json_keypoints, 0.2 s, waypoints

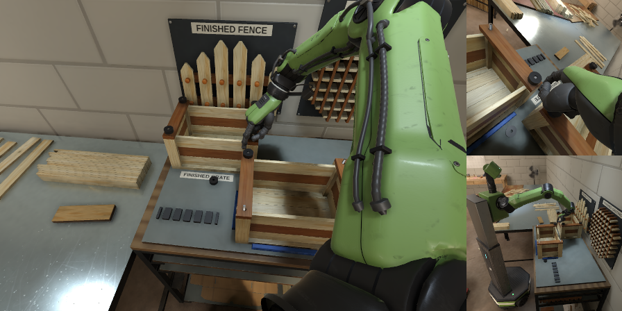R 485 -415 1048, -9 -10 -99, 30 95 -12, 0, tips 33 78 94, 28 110 122, 5 40 64, -10 38 59. Base. Head -35 47. Camera 115 -47 1517, 56 -39 -73, -58 -82 0
{"arm": {"points": [495.6, -403.5, 1166.9, 482.3, -424.6, 1049.1, 488.4, -405.7, 1046.8], "thumb": [33.2, 77.6, 94.4], "index": [28.4, 110.1, 121.5], "middle": [5.3, 40.2, 64.0], "ring": [-10.3, 38.1, 58.7]}, "base": [0.0, 0.0, 0.000], "head": [-0.614, 0.819]}

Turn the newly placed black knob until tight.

{"arm": {"points": [498.9, -403.3, 1179.9, 485.5, -424.3, 1062.0, 490.8, -405.1, 1059.7], "thumb": [33.3, 78.3, 95.3], "index": [28.7, 110.4, 121.1], "middle": [5.4, 39.8, 64.3], "ring": [-10.3, 37.6, 59.4]}, "base": [-0.1, 0.0, 0.001]}
